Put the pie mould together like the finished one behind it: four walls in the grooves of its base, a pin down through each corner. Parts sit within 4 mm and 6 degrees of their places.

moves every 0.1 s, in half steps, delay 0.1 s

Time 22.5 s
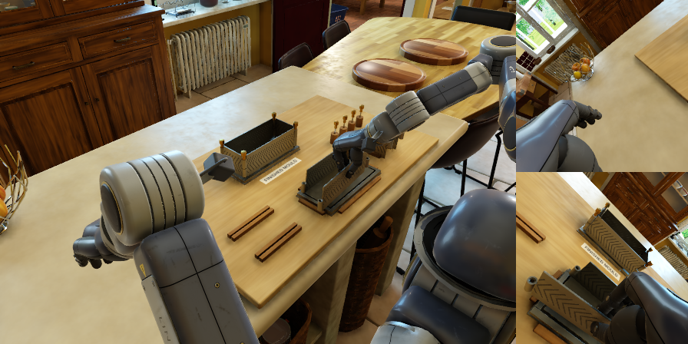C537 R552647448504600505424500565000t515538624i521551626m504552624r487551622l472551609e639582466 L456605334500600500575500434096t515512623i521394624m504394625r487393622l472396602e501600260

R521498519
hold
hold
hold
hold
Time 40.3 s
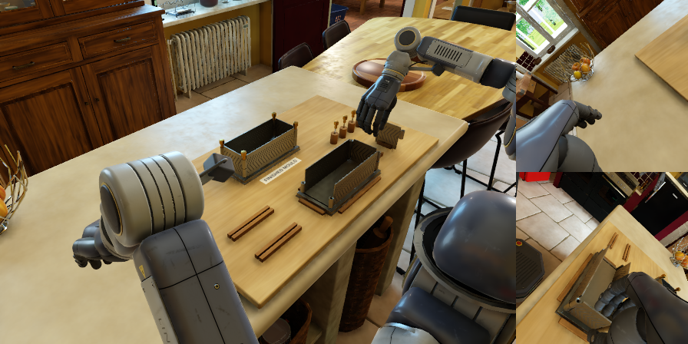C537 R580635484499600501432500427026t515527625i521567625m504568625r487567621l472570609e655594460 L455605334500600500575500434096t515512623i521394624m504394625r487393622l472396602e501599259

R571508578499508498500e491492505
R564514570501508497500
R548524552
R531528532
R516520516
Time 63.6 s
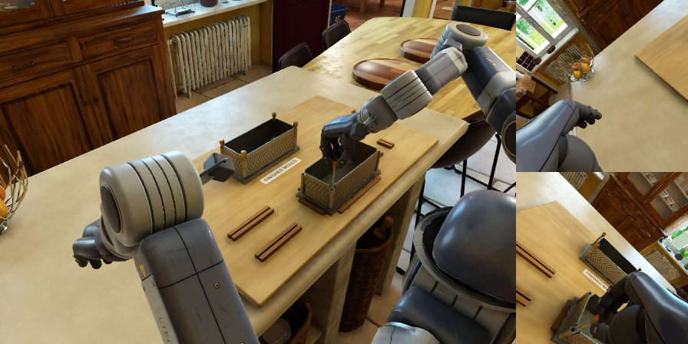C537 R539627430502600509427495569007t515536624i521560625m504557626r487552621l472555609e609575467 L455605334500600500575500434096t515512623i521394624m504394625r487393622l472396602e501599259

R505510503
R505508503
R503508503
R503508501
R503508501
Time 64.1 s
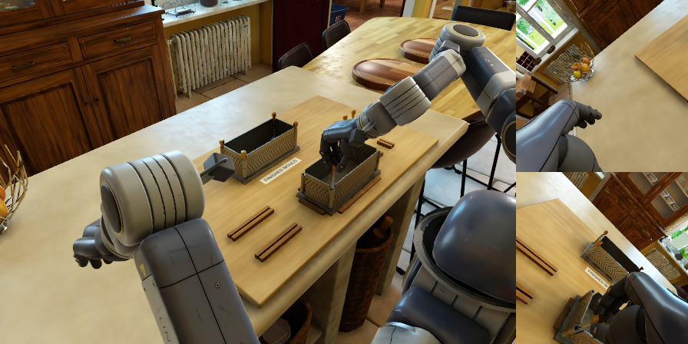C537 R540630430502600510427495569007t515536624i521560625m504557626r487552621l472555609e609576467 L456605334500600500575500434096t515512623i521394624m504394625r487393622l472396602e501599259

hold
hold
hold
R504506501499502503500
R507514502499502504500
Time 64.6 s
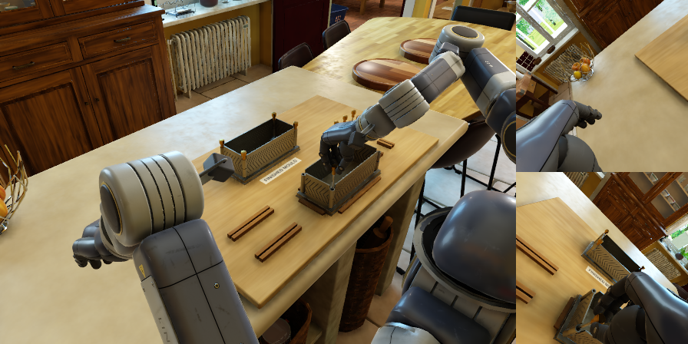C537 R540631430502600509427495569007t515536624i521560625m504557626r487552621l472555609e609576467 L455605334500600500575500434096t515512623i521394624m504394625r487393622l472396602e501599259

R508520506497500505500
R508520506495500504500
R508516504497500503500
R505514503499500503500
R503514501
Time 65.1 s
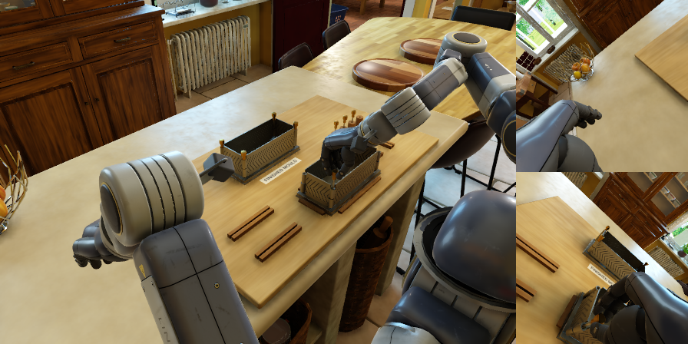C537 R541636431499600507428495569007t515536624i521560625m504557626r487552621l472555609e612580468 L455605334500600500575500434096t515512623i521394624m504394625r487393622l472396602e501599259

R502514499e501500502
R502516499
R504518499
R504518499
R503514501
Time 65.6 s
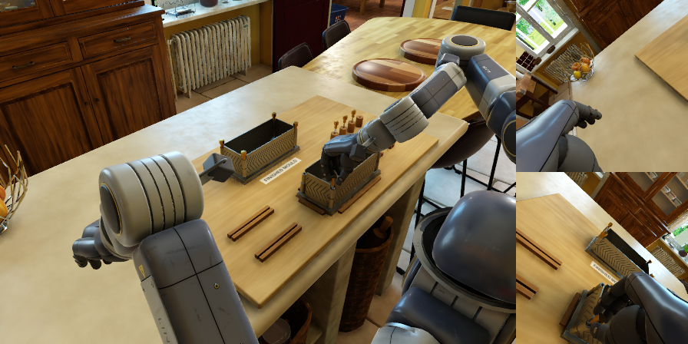C537 R541640431499600507428494569007t515536624i521560625m504557626r487552621l472555609e612582468 L455605334500600500575500434096t515512623i521394624m504394625r487393622l472396602e501599259

R503510501
R503506501
R504502499
hold
hold
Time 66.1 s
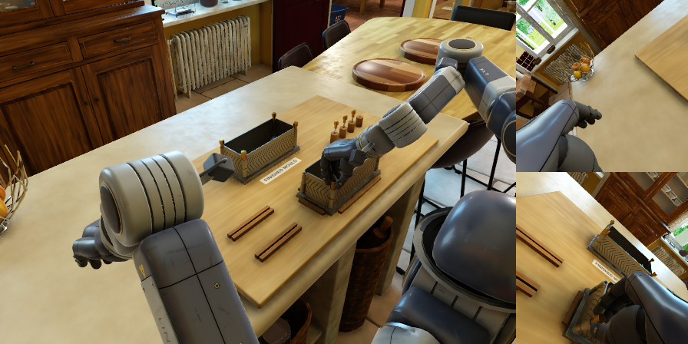C537 R541643431498600507428494569007t515536624i521560625m504557626r487552621l472555609e612584468 L455605334500600500575500434096t515512623i521394624m504394625r487393622l472396602e501599259

hold
Rt500504499i500498499m500499499
Rt500499500i500499500m500499500
Rt500498500i500501500m500502500r500502500l500502500
Rt500497500i500503500m500503500r500503500l500503500
Rt500497500i500504500m500505500r500505500l500505500
Rt500494500i500506500m500507500r500508500l500507500
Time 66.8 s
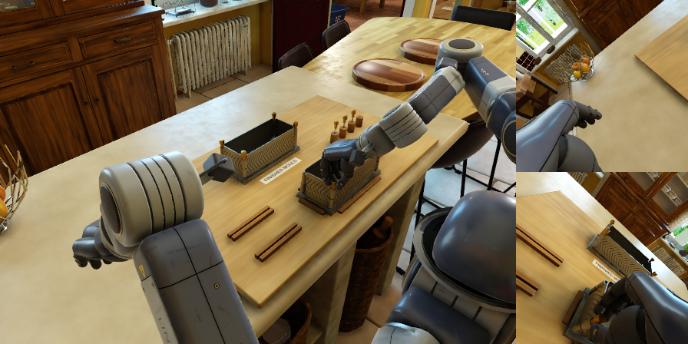C537 R541643431499600507428494569012t515534625i521562625m503560626r487554621l472557609e612584468 L455605334500600500575500434096t515512623i521394624m504394625r487393622l472396602e501599259

Rt500496500i500502500m500505500r500509500l500508500
Rr500508500l500507500
Rl500505500
hold
Rm501500500
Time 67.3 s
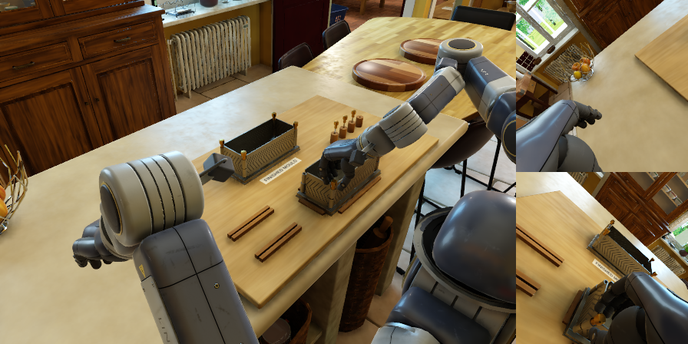C537 R541643431499600507428494569021t515529624i521565625m503565626r487565621l473567609e612584468 L455605334500600500575500434096t515512623i521394624m504394625r487393622l472396602e501599259

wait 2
R504478505t500495500i500505500m500504500r500505500l500504500
R507458515
R518462545498500501500e567478500
R528476575i500501500e602486497
R534488594498500501500e612502490
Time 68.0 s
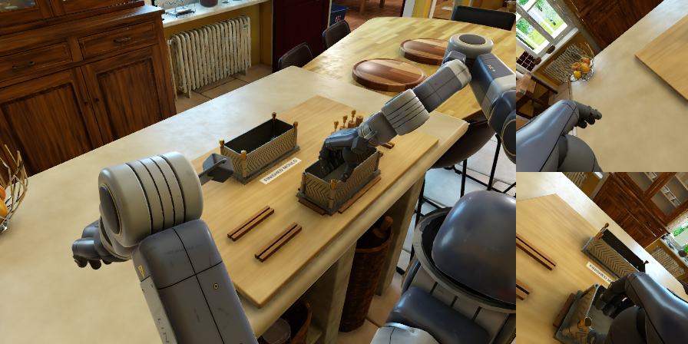C537 R542637436499600506428495569030t515524625i521569625m504569626r487570621l473571609e620581468 L455605334500600500575500434096t515512623i521394624m504394625r487393622l472396602e501599259

R535496598498500501500e606512483
R535500598498500501500e598508477
R533500599498500501500
R533498597
R533498597498500501500
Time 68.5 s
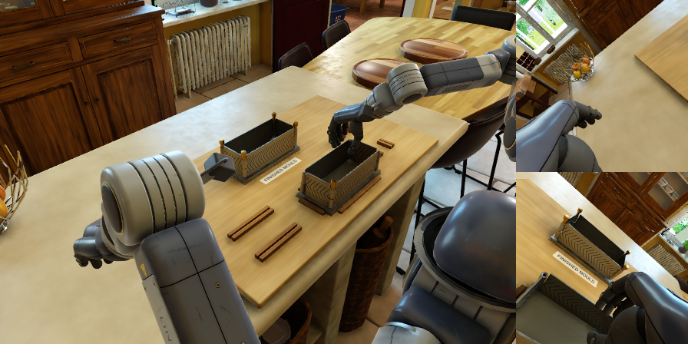C537 R551635462499600504428496570030t515524624i521569625m504569626r487570621l473571609e647582463 L456605334500600500575500434096t515512623i521394624m504394625r487393622l472396602e501599259

R535500598e542508480
R535500598e529502485 Le497504503
R535500596499500498500e516504491
R533498597e509510495
R533498597498500501500e502516499
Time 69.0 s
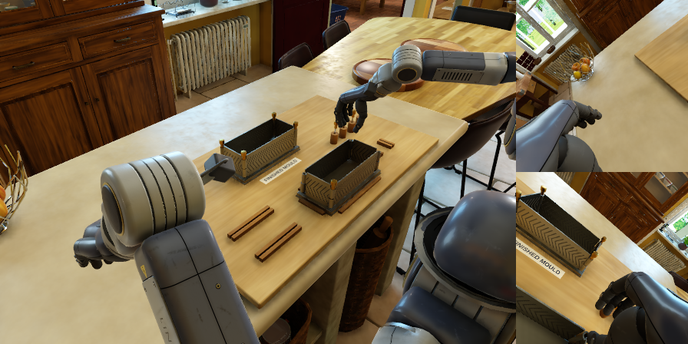C537 R560636489499600502428498570030t515524624i521569625m504569626r487570621l473571609e658584459 L456605334500600500575500434096t515512623i521394624m504394625r487393622l472396602e501600260

R535500596e497516503 Le500498500
R535498596500500500500e491512505
R535500596e481514512
R531506593500500500500e473520515
R529516585e469522516
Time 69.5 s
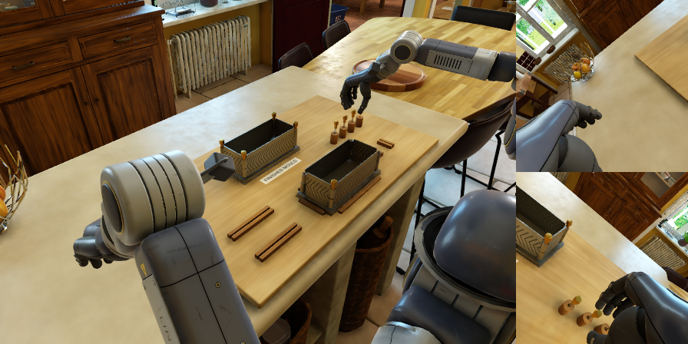C537 R569635517499600500428499570030t515524624i521569625m504569626r487570621l473571609e656588460 L456605334500600500575500434096t515512623i521394624m504394625r487393622l472396602e501599259

R522524564e475520512
R515526541
R508518518
hold
R503498497
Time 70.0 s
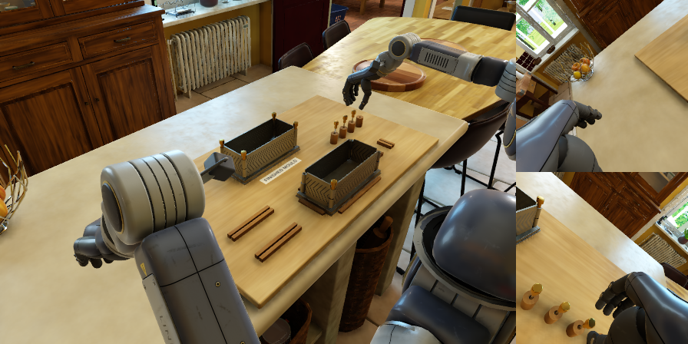C537 R573641532499600500428499570030t515524624i521569625m504569626r487570621l473571609e651593462 L456605335500600500575500434096t515512623i521394624m504394625r487393622l472396602e501599259

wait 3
R499498498
hold
hold
R501498497
hold
hold
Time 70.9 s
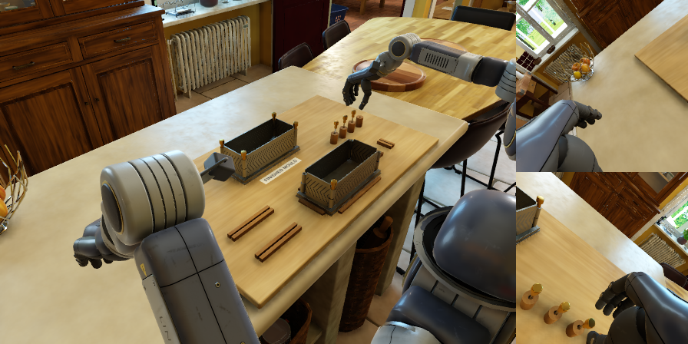C537 R573641532499600500428499570030t515524624i521569625m504569626r487570621l473571609e651593462 L456605334500600500575500434096t515512623i521394624m504394625r487393622l472396602e501599259

R501514497499498498500t500503500i500498500m500499500r500497500l500498500
R499530498t501507498i500496499m500497499
R499532498t500502500i500499500m500499500l500498500
R500524500500500500500t500505499i500497499m500498499
R499512498t500499500i500500501m500499500
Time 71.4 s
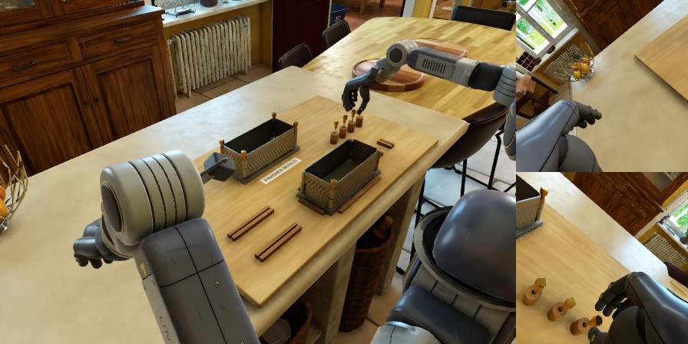C537 R573647532500600500428500569024t515528624i521567625m504567625r487567621l473569609e650596462 L456605334500600500575500434096t515512623i521394624m504394625r487393622l472396602e501599259

Rt500504499i500497499m500498499
R501498497t500497500i500501500m500501500
Rt500501501i500496500m500497500r500497500l500496500
Rt500501501i500498501m500496501r500496500l500495500
Ri500496501r500496500
Rt500504500i500495500m500495500r500496500l500495500
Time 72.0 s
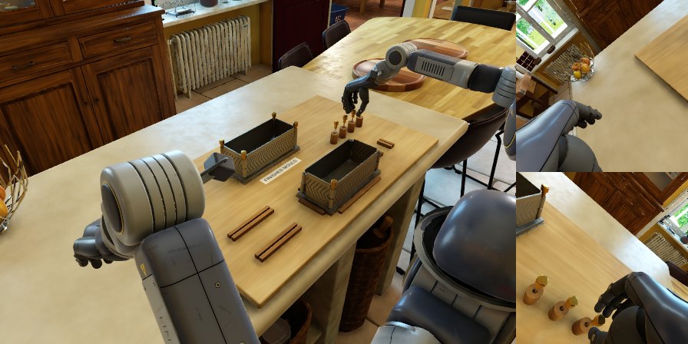C537 R573648532500600500428500569019t515530624i521563625m504564625r487565621l473566609e650597462 L456605334500600500575500434096t515512623i521394624m504394625r487393622l472396602e501599259

Rt500504500i500494500m500495500r500496500l500495500
Rt500504500i500493500m500495500r500496500
Rt500504500i500494500m500495500r500496500l500495500
Rt500499500i500499499m500495500r500496500l500495500
Rm500497500r500496500l500495500
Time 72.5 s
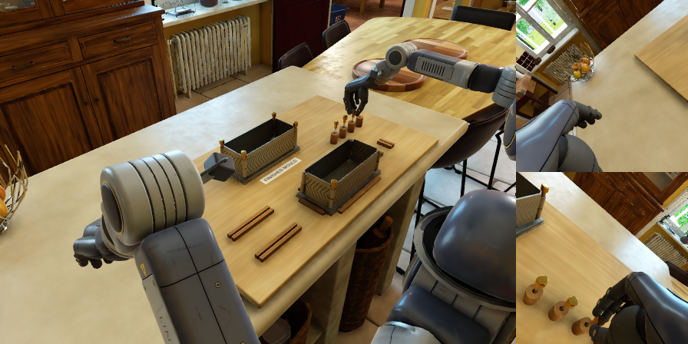C537 R573648532500600500428500569009t515533625i521557627m504557626r487559621l473559609e650597462 L456605334500600500575500434096t515512623i521394624m504394625r487393622l472396602e501599259

Rt500507498i500494498m500499499r500492500l500494500
Rt500509498m500501499
Rt500508498
Rm500499499
Rm500497499
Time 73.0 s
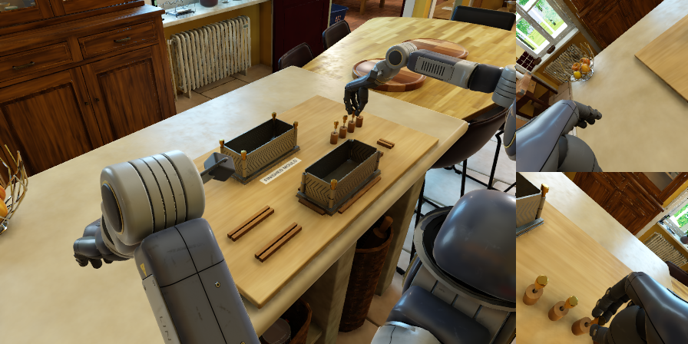C537 R573648532500600500428500569008t515534624i522556626m504557626r487550621l473552609e650597462 L456605334500600500575500434096t515512623i521394624m504394625r487393622l472396602e501599259

Rt501506499
hold
Rm500498499
Rt502507498i499495498
R499492498
R497482497i499494498
R497462497e495474506
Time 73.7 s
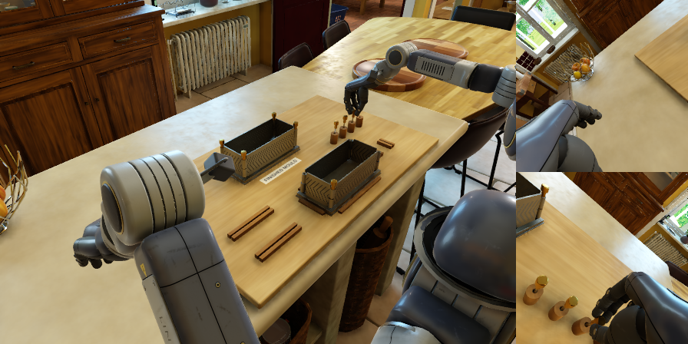C537 R573647532500600500428500569007t515534625i521556626m504557625r487549621l473552609e650597462 L456605334500600500575500434096t515512623i521394624m504394625r487393622l472396602e501599259

R499442498
R502422499t501507498
R498410494
R488414475e496450501
R472426452t501508498
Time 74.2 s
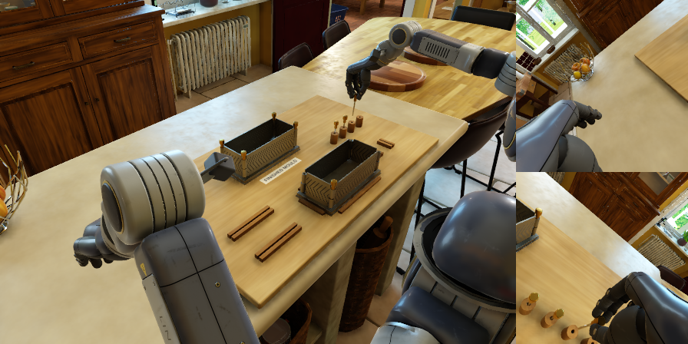C537 R572631532500600500428500569007t515534625i521556626m504556625r487549621l473552609e650588463 L456605334500600500575500434096t515512623i521394624m504394625r487393622l472396602e501599259

R459456431501500497500i499493498
R450484415e497474499
R446498410501500497500e494476500
R446500410501500497500e488476502
R446500408501500497500e480474504
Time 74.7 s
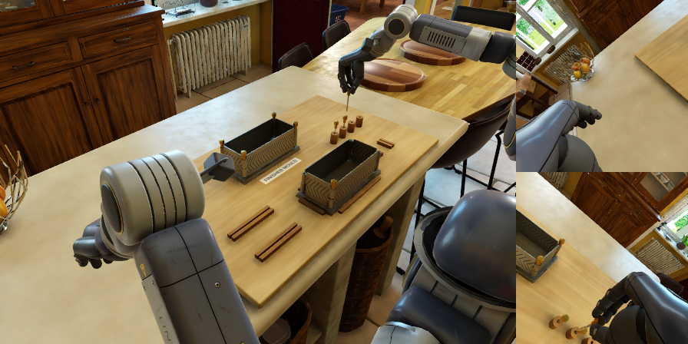C537 R561621513502600501428501569007t515534625i521555626m504556625r487549621l473552609e650578462 L456605334500600500575500434096t515512623i521394624m504394625r487393622l472396602e501599259

R448498407501500497500e469488510
R448498407e462504514
R446498408501500497500e454516519
R446498410e445516519
R446498410
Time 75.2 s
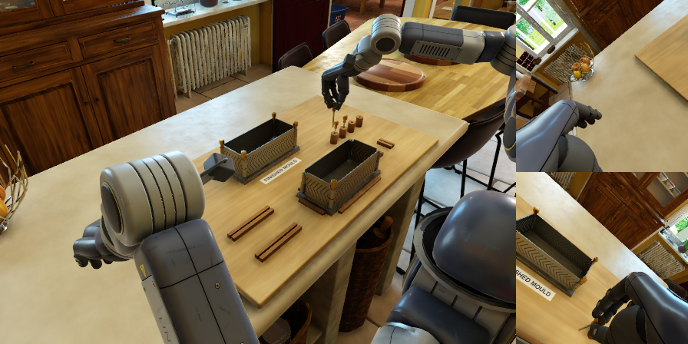C537 R546621488504600503428501569007t515534625i521555626m504556625r487549621l473552609e642577465 L456605334500600500575500434096t515512623i521394624m504394625r487393622l472396602e501599259

R446500408501500497500e427504515
R446498408e416510512
R446498410501500497500e414500506
R449500411501500497500e411488499
R454502420e416488493
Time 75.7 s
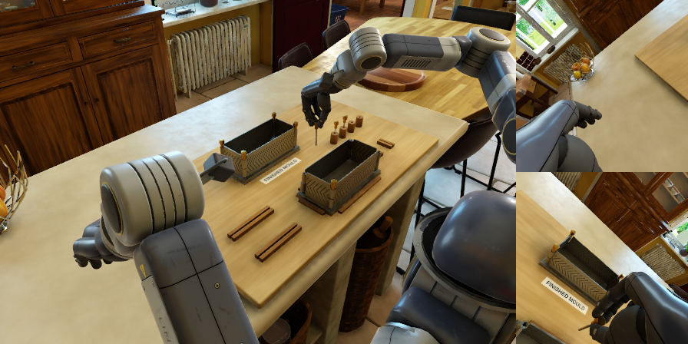C537 R530620463506600504428501569007t515534625i521555626m504556625r487549621l473552609e621578468 L455605334500600500575500434096t515512623i521394624m504394625r487393622l472396602e501599259

R461504430502500499500e426492490
R471510448e444494490
R480516462
R491510480
hold
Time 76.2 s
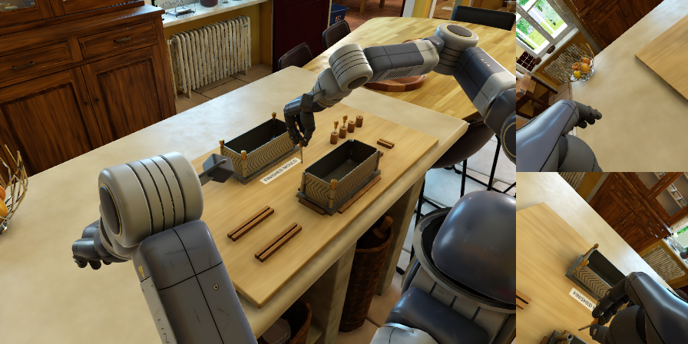C537 R520623446507600506428501569007t515534625i521555626m504556625r487549621l473551609e604576466 L455605334500600500575500434096t515512623i521394624m504394625r487393622l472396602e501599259

hold
hold
hold
R503500501
R505500503
hold
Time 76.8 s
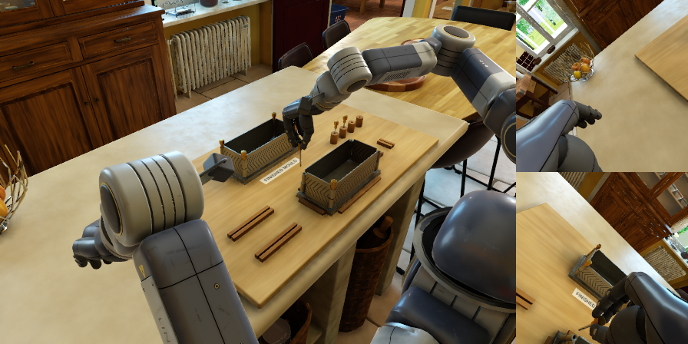C537 R520623445507600505428501569007t515534625i521555626m504556625r487549621l473551609e603576466 L455605334500600500575500434096t515512623i521394624m504394625r487393622l472396602e501599259

hold
hold
R516508503492500507500
R527516506487500512500
R527516504491500511500
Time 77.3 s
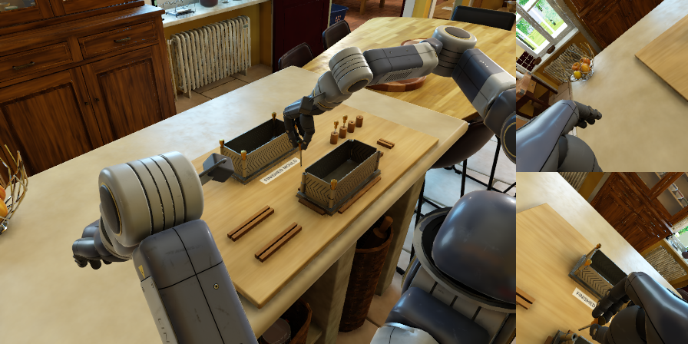C537 R521624446505600503428502569007t515534625i521555626m504556625r487549621l473551609e606577467 L455605334500600500575500434096t515512623i521394624m504394625r487393622l472396602e501599259

R517512501
R508510499
R503508501
R501508502
R503508503
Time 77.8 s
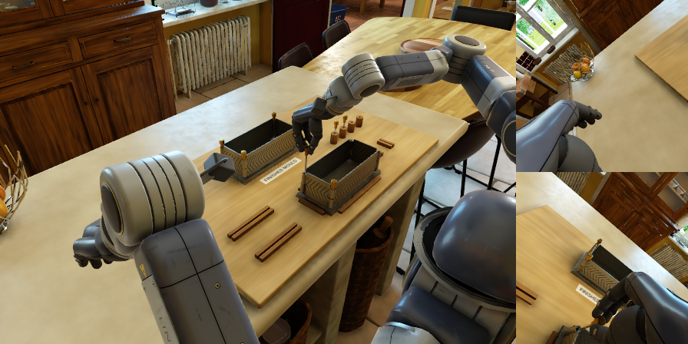C537 R524628446501600499428501569007t515534625i521555626m504556625r487549621l473551609e612582468 L455605334500600500575500434096t515512623i521394624m504394625r487393622l472396602e501599259

R505508503
R504508501
hold
hold
hold
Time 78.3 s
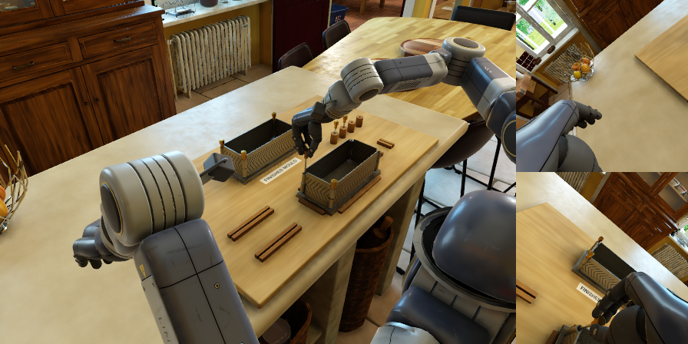C537 R524630447501600499428501569007t515534625i521555626m504556625r487549621l473551609e612583468 L455605334500600500575500434096t515512623i521394624m504394625r487393622l472396602e501599259

R499506498
R499514496502498499500
R499520496504498499500e491500499
R499520498
R499516498502500499500
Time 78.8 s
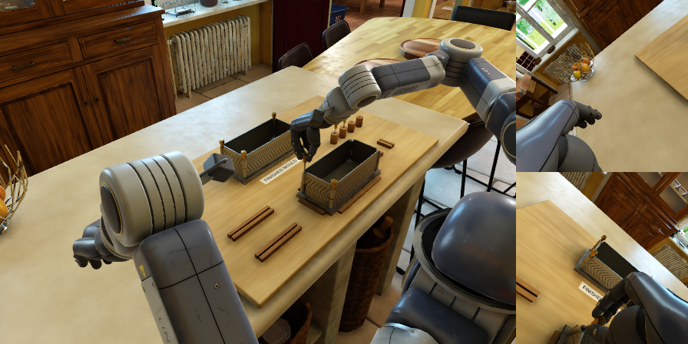C537 R523634446501600501427500569007t515534625i521555626m504556625r487549621l473551609e611584468 L455605334500600500575500434096t515512623i521394624m504394625r487393622l472396602e501599259

R500514500
R502514499
R504514501
R504516501
R504518501499500503500
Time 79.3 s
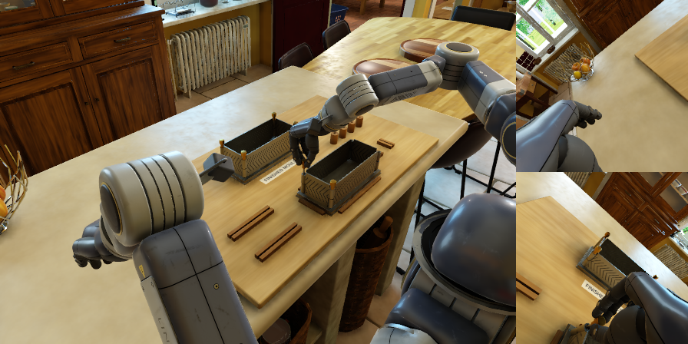C537 R523638446502600501427500569007t515534625i521555626m504556625r487549621l473551609e610586468 L455605334500600500575500434096t515512623i521394624m504394625r487393622l472396602e501599260

R504516501
R506514500
R506510498
R504506499498500501500
R502502499
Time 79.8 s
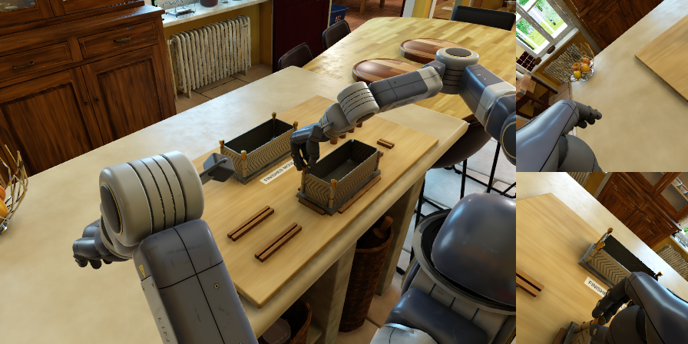C537 R524642446501600501427500569007t515534625i521555626m504556625r487549621l473551609e611589468 L455605334500600500575500434096t515512623i521394624m504394625r487393622l472396602e501600260

hold
hold
Rt501504499i500496499m500499500
Rt500499500i500499500m500499500
Rt500498500i500502500m500502500r500502500l500502500
Rt500497500i500503500m500503500r500503500l500503500
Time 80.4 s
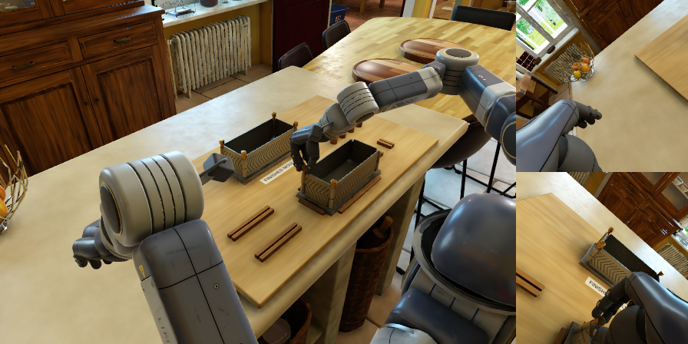C537 R524642446501600500427501569009t515533625i521556627m504556626r487549621l473552609e612589468 L455605334500600500575500434096t515512623i521394624m504394625r487393622l472396602e501600260

Rt500497500i500504500m500505500r500505500l500505500
Rt500494500i500510500m500507500r500507499l500508500
Rt500498500i500507499r500512500l500511500
Rr500509500l499510500
Rr500507501l500507500
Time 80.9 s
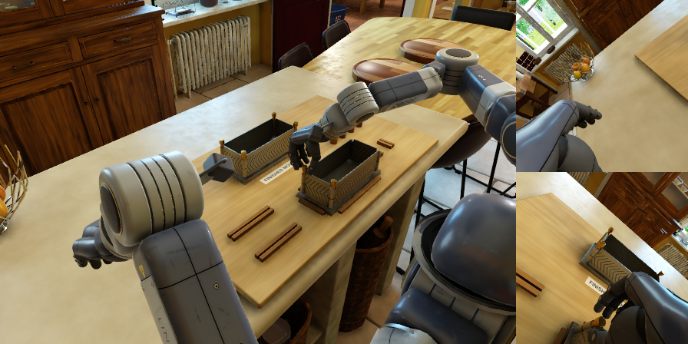C537 R524642446501600500427501569022t515528625i521565626m504565626r487561621l473563609e612589468 L455605334500600500575500434096t515512623i521394624m504394625r487393622l472396602e501600260

Rl500503500
hold
Rr500501500
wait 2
R506478505t500496500i500504500m500504500r500505500l500505500e504486501
R512458517e517474501
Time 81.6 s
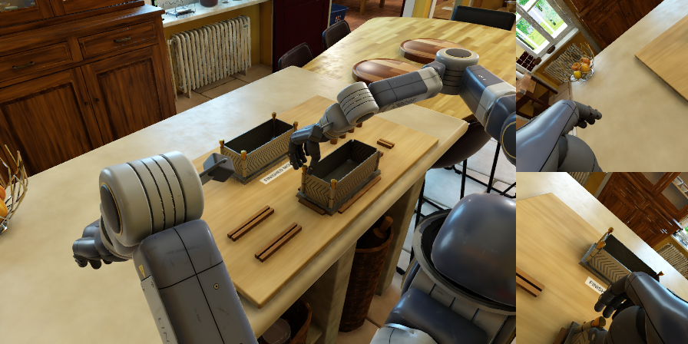C537 R524642446501600500427501569022t515528625i521565625m504565626r487566621l473567609e612589468 L455605334500600500575500434096t515512623i521394624m504394625r487393622l472396602e501600260

R527464546e545482503
R542480575r500501500e570496501
R552490591e581504497
R553496594e580510494
R553500594e572512490
